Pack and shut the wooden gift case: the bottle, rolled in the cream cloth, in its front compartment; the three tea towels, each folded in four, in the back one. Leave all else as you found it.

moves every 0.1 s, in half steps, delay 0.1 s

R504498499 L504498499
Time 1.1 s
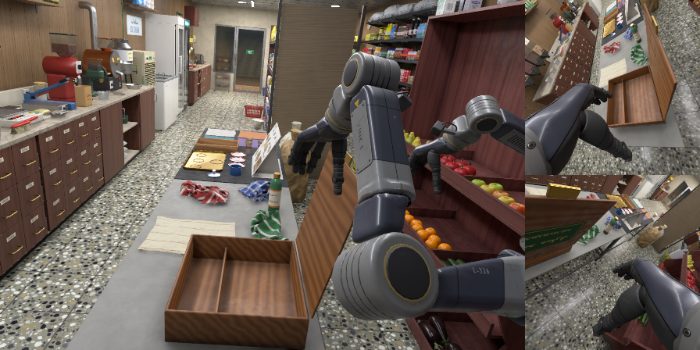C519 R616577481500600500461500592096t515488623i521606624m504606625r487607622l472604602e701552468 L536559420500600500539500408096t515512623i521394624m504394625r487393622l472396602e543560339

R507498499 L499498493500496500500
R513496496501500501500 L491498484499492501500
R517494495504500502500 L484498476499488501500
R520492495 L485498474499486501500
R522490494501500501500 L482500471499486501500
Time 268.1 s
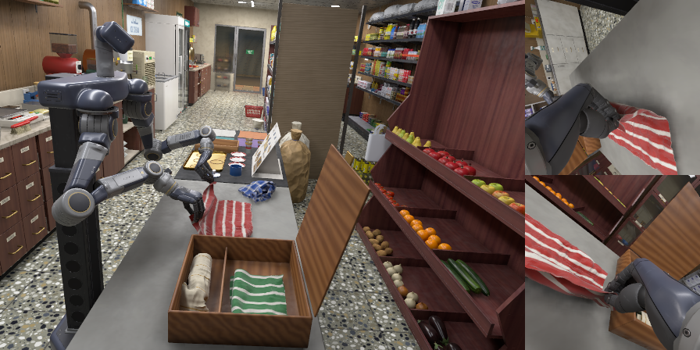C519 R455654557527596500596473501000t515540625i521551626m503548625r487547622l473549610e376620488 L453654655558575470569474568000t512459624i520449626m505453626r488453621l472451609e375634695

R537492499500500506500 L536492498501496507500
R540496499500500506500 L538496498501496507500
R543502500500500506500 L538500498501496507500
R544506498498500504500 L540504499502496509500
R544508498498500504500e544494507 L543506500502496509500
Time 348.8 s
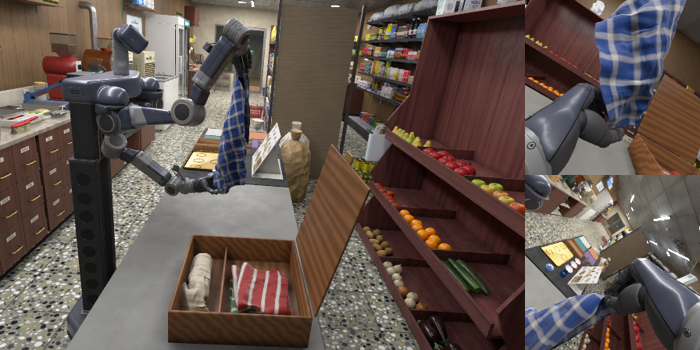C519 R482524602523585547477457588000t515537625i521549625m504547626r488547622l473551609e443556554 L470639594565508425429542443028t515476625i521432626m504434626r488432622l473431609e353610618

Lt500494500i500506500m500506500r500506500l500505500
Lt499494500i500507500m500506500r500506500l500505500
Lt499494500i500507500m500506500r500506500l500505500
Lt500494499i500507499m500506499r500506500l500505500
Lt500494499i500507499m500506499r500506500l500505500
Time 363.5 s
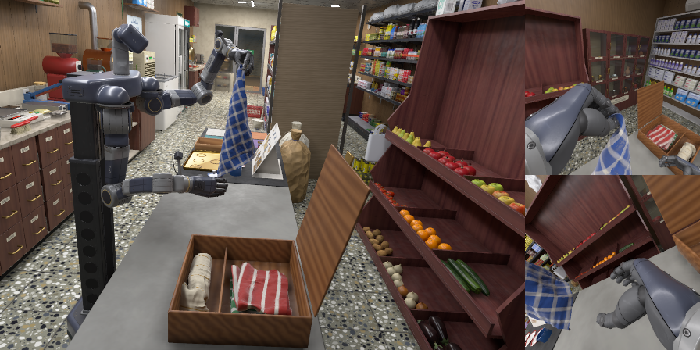C519 R464627583522526594597500477070t515504624i521589625m504589625r487590621l472591608e369648579 L482524654506566426409534523000t515458624i524449626m503452626r488453622l472451609e425564733

hold
hold
hold
hold
hold
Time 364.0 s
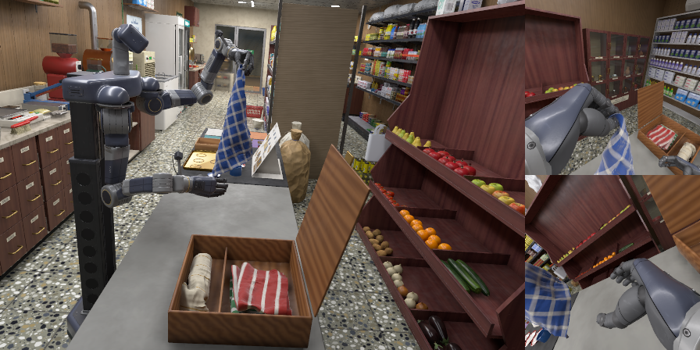C519 R464627583522526594597500477070t515504624i521589625m504589625r487590621l472591608e369648579 L482524654506566426409534523000t515458624i524449626m503452626r488453622l472451609e425564733

hold
hold
hold
hold
hold
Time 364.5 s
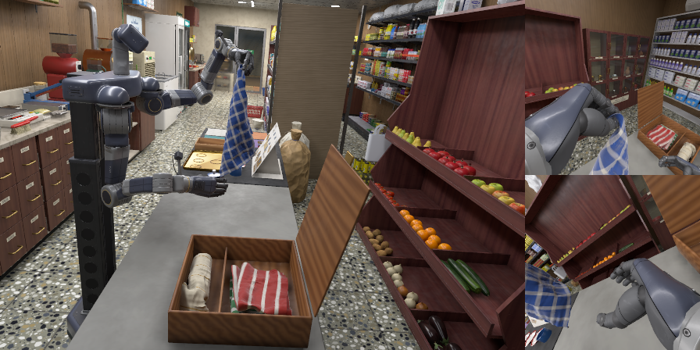C519 R464627583522526594597500477070t515504624i521589625m504589625r487590621l472591608e369648579 L482524654506566426409534523000t515458624i524449626m503452626r488453622l472451609e425564733

hold
hold
hold
hold
hold
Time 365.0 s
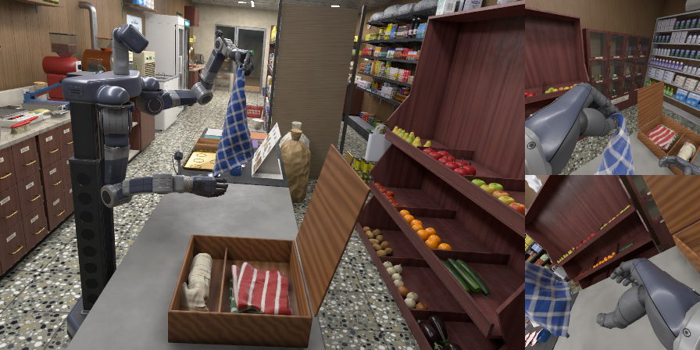C519 R464627582522526594597500477070t515504624i521589625m504589625r487590621l472591608e369648579 L482524654506566426409534523000t515458624i524449626m503452626r488453622l472451609e425564733

hold
hold
hold
hold
hold
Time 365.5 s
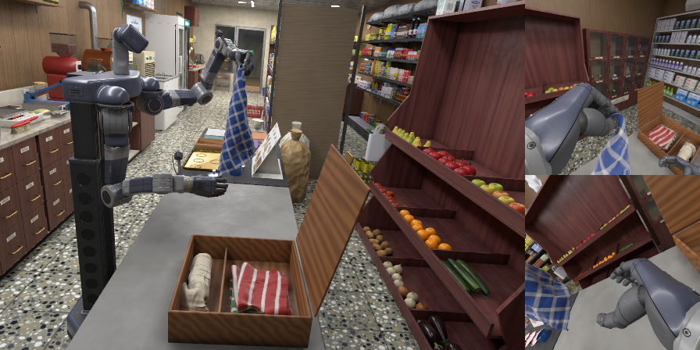C519 R464627583522526594597500477070t515504624i521589625m504589625r487590621l472591608e369648579 L482524654506566426409534523000t515458624i524449626m503452626r488453622l472451609e425564733

hold
L496498498503504497500
L496498498504506496500
L497498500503508495500
L497498500505510493500
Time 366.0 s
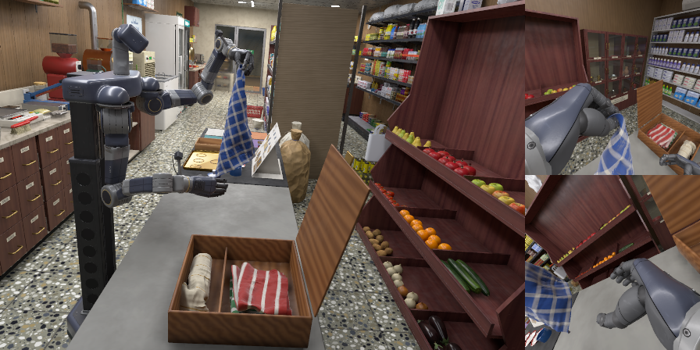C519 R464627583522526594597500477070t515504624i521589625m504589625r487590621l472591608e369648579 L482524655505568427410535526000t515458624i524449626m503452626r488453622l472451609e426564732

L496498498506510495500
L494498500506510495500
L496498501506512492500e502496496
L494498500508514491500
L494498500509512492500
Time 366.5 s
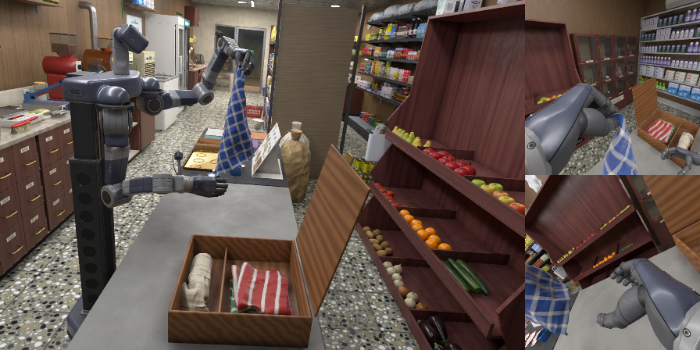C519 R464627582522526594597500477070t515504624i521589625m504589625r487590621l472591608e369649579 L482524655502571430416539538000t515458624i524449626m503452626r488453622l472451609e427563731

L496496498509514492500
L494496500508516491500
L494498500508516491500
L496498501509516489500
L494498500509516489500
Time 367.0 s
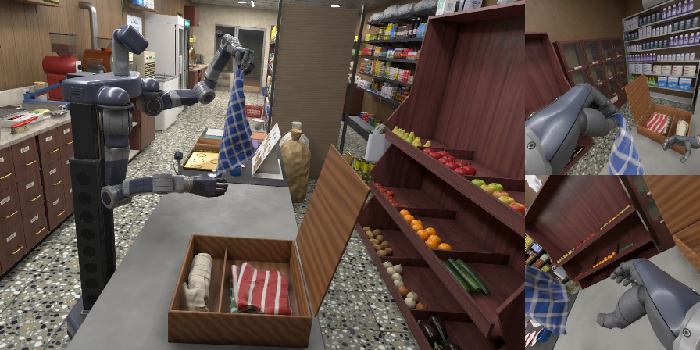C519 R464627583522526594597500477070t515504624i521589625m504589625r487590621l472591608e369649579 L481524655499577436426542552000t515457624i524449626m503452626r488453622l472451609e430561728

L494498500509516489500
L494498500509518489500
L494498500510518491500
L494498500512518489500
L492498500511518488500
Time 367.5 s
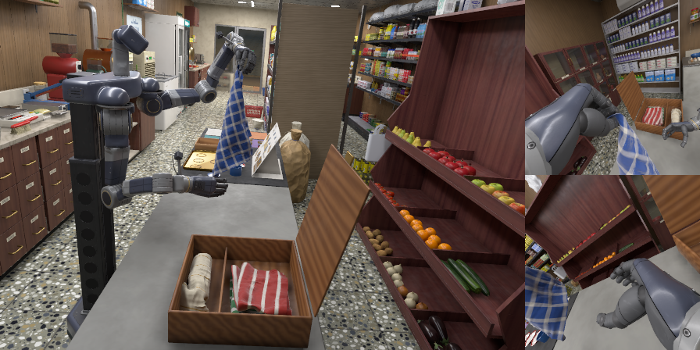C519 R464627583522526594597500477070t515504624i521589625m504589625r487590621l472591608e369649579 L480524656497583444440544567000t515457624i524449626m503452626r488453622l472451609e432558723

L492496500511518488500
L493498501509518486500
L493498501506518486500
L493498501506518486500
L490498501505518485500
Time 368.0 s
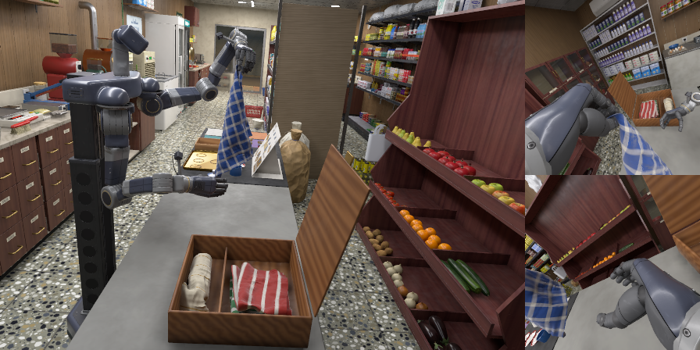C519 R464627582522526594597500477070t515504624i521589625m504589625r487590621l472591608e369649579 L479524657498587451458544579000t515457624i524449626m503452626r488453622l472451609e434556720

L490498501502518485500e501496499
L490498501501518483500e503500497
L490500504501518483500e506500495
L489500502502518485500
L490498501502518485500
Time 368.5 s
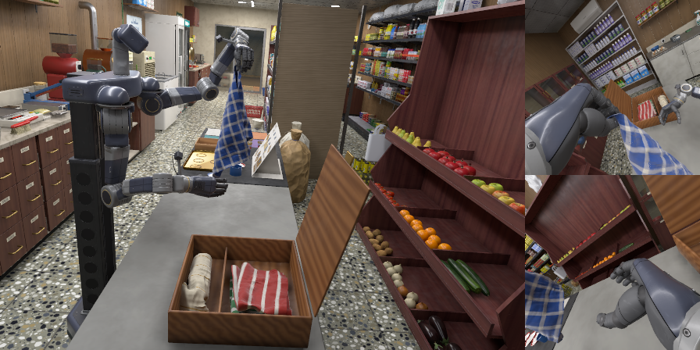C519 R464627583522526594597500477070t515504624i521589625m504589625r487590621l472591608e369648579 L477524657504588453480547586000t514457624i524449626m503452626r488453622l472451609e435556719

L490500501501518483500
L490498501499516484500
L489498502501516486500
L489500502501516486500
L490500501501514486500
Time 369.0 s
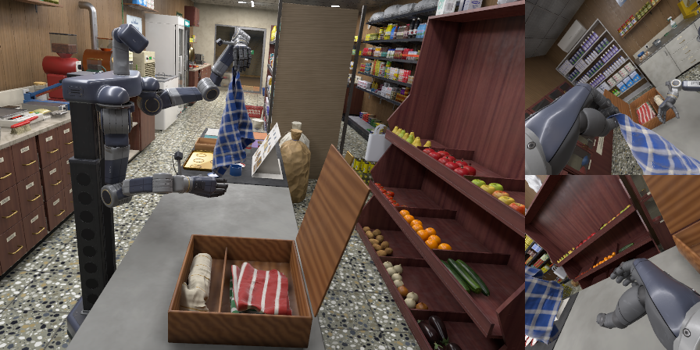C519 R464627582522526594597500477070t515504624i521589625m504589625r487590621l472591608e369648579 L476524658508588453499548588000t514457624i524450626m503452626r488453622l472451609e436556717

L493500501502514487500
L493498501502514487500
L490498501502512487500
L490498501501512489500
L491498502501512489500
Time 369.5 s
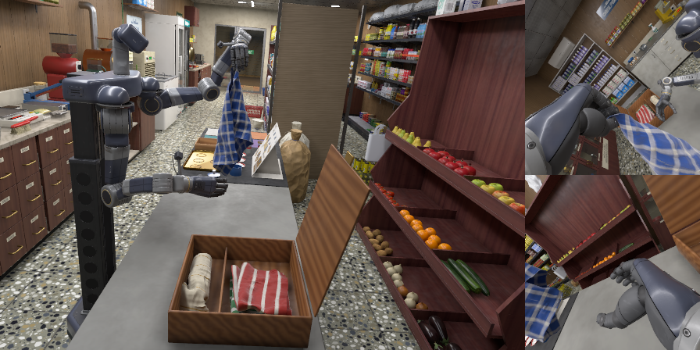C519 R464627582522526594597500477070t515504624i521589625m504589625r487590621l472591608e369648579 L474524658514587452517546587000t514457624i524450626m503452626r488453622l472451609e437555715

L493500501501510489500
L493500501500510492500
L493498501500510492500
L493498498500508492500
L493498498502506493500
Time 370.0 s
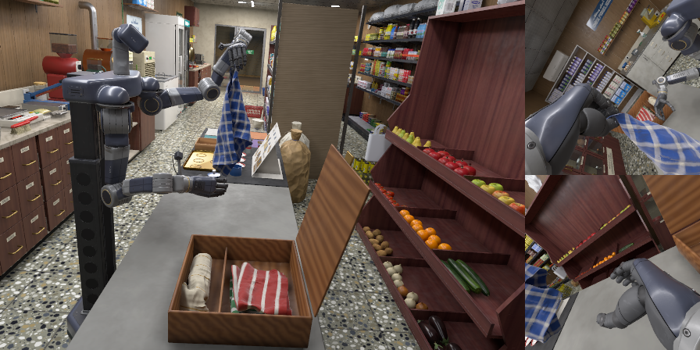C519 R464627582522526594597500477070t515504624i521589625m504589625r487590621l472591608e369648579 L473524659517585451530543585000t514457624i524450626m503451626r488453622l472451609e437555714

hold
hold
L497500500
hold
hold
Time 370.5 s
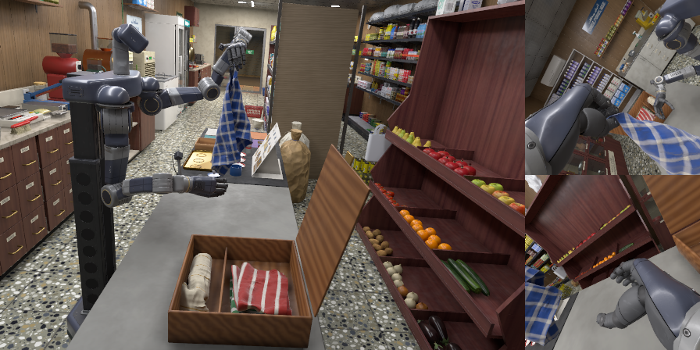C519 R464627582522526594597500477070t515504624i521589625m504589625r487590621l472591608e369648579 L473524659518585451533542585000t514457624i524450626m503451626r488453622l472451609e437555714

hold
hold
hold
hold
hold
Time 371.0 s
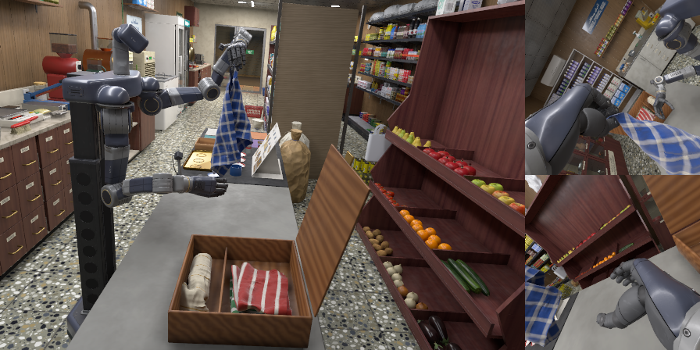C519 R464627582522526594597500477070t515504624i521589625m504589625r487590621l472591608e369648579 L473524659518585451532542585000t514457624i524450626m503451626r488453622l472451609e437555714

hold
R501498504500496500500
R504498510503492500500
R506498516503488500500
R508496517503486500500
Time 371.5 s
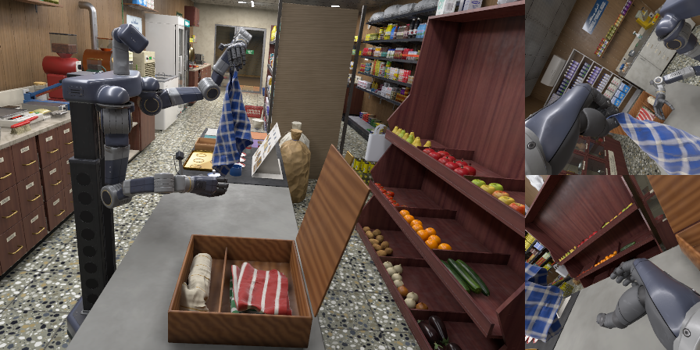C519 R465627584518525595598501481070t515504624i521589625m504589625r487590621l472591608e370648576 L473524659518585451532542585000t514457624i524450626m503451626r488453622l472451609e437555714

R507496520503484500500
R509496522504484499500
R510496523504482499500
R511496525503480500500
R511496528503478500500
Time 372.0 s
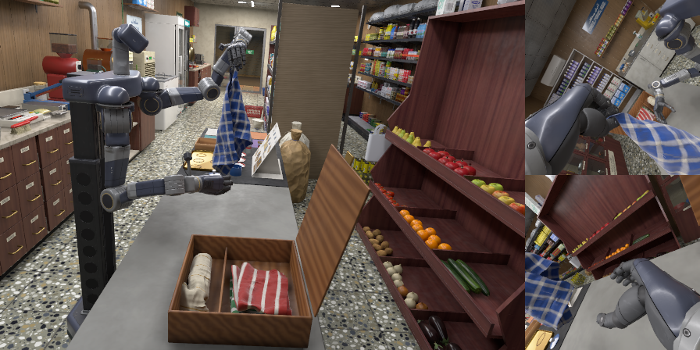C519 R467626590503522597600501497070t515504624i521589625m504589625r487590621l472591608e375648566 L473524659518585451532542585000t514457624i524450626m503451626r488453622l472451609e437555714

R513496529504478499500e528492451
R514494531506478500500e530490452
R512494532506478500500e536486457
R512496532506478500500
R514496531504478502500
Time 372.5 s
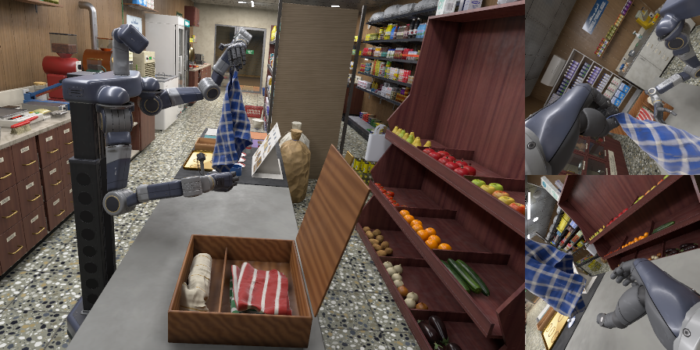C519 R471624599481518597598500519070t515504624i521589625m504589625r487590621l472591608e384644554 L473524659518585451532542585000t514457624i524450626m503451626r488453622l472451609e437555714

R515496532503478500500
R514498533503478500500
R512498532504478502500
R514496531504478502500
R513496529504480502500
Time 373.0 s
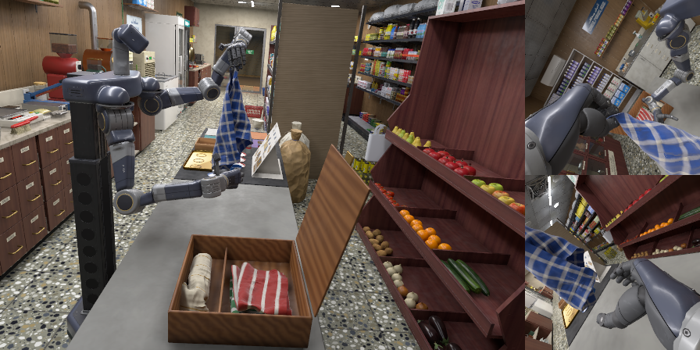C519 R474624607461514591592501540070t515504624i521589625m504589625r487590621l472591608e397639548 L473524659518585451532542585000t514457624i524450626m503451626r488453622l472451609e437555714

R513498529504480502500
R511498528504482502500
R509498525503482500500
R507498523501484501500
R507498520501486501500
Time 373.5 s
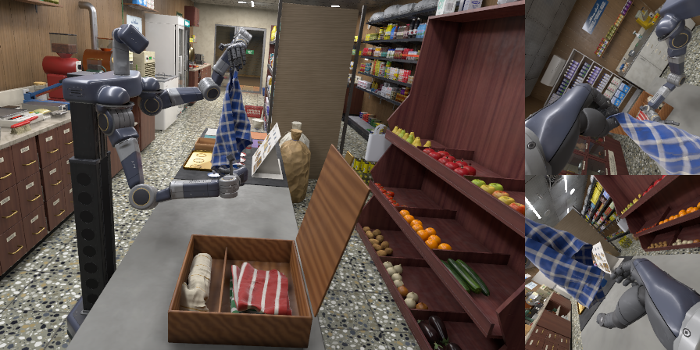C519 R478623614444511582583500556070t515504624i521589625m504589625r487590621l472591608e409633548 L473524659518585451532542585000t514457624i524450626m503451626r488453622l472451609e437555714

R506498516503490500500
R504496513503492500500
R500498508501494501500
R497498503500498500500
R497498500
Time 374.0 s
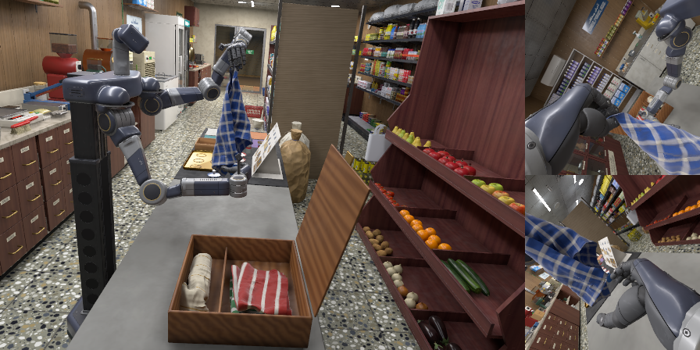C519 R479623618437508578578500563070t515504624i521589625m504589625r487590621l472591608e414630549 L473524659518585451532542585000t514457624i524450626m503451626r488453622l472451609e437555714

hold
hold
hold
hold
R497498503500498500500t500495500i500506500m500505500r500506500l500505498 L494498500
R497498503500496500500t500493500i500507500m500507500r500507500l500506498 L490498501
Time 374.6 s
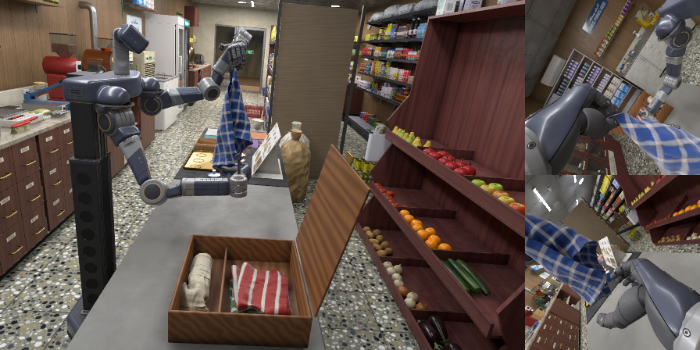C519 R479623618437509577578500563073t515503624i521591625m504590626r487591621l472593608e415630549 L473524659518585451532542585000t514457624i524450626m503451626r488453622l472451609e437555714

R496496504500494500500 L487500501
R496496504500492500500 L486500499
R494496505501492501500 L485498498
R494496505501490501500 L483498499
R495494507500490500500 L482498500e495504510
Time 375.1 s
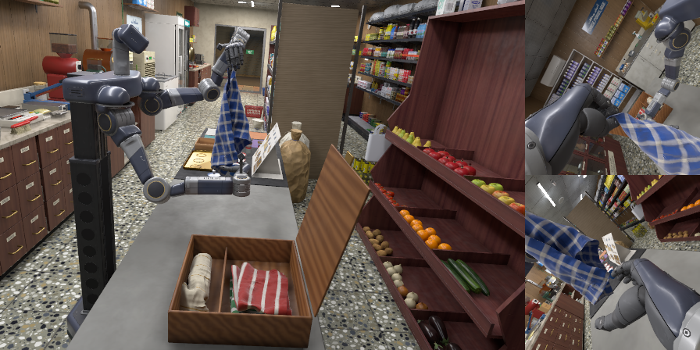C519 R478622619432508573573500568084t515497624i521596625m504596625r487596621l473596607e418628550 L470524659518585451532542585000t514457624i524450626m503451626r488453622l472451609e437556715

R494492508500490500500 L482500500
R492494509500488500500 L480500499
R494494508500488500500 L480498499
R494494508501488501500 L480498499
R492494509501488501500 L477500499
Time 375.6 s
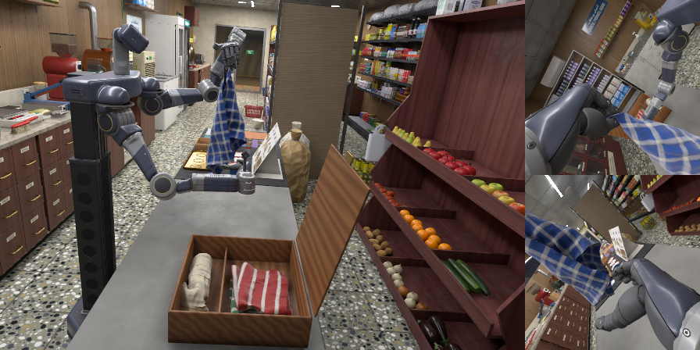C519 R477621621425507566566500575084t515497624i521596625m504596625r487596621l473596607e422625552 L466524659518585451532542585000t514457624i524450626m503451626r488453622l472451609e436557717

R489494512500490500500 L477500499
R486496515500490500500 L477498499
R485496516500488500500 L477498499
R486494515500488500500 L477498499
R488494516500490500500e517486507 L480500499
